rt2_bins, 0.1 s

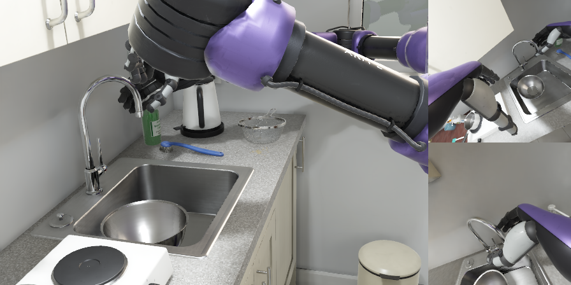R 958 -281 259, 36 77 -53, 91 -42 0, 105, tips 26 16 218, 37 148 219, 7 148 219, -22 149 213, -48 152 191. L 663 47 440, 0 0 -100, -100 0 0, 168, tips 26 19 216, 37 -182 218, 7 -183 219, -22 -184 213, -49 -181 180. Camera 261 1060 695, 30 -88 -37, -95 -30 -6

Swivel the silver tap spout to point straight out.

0 125 131 128 128 128 128 114 128 134 128 128 122 128 128 121 128 128 121 128 128 122 128 128 128 128 128 128 128 0 128 128 128 128 128 128 128 128 128 128 128 128 128 128 128
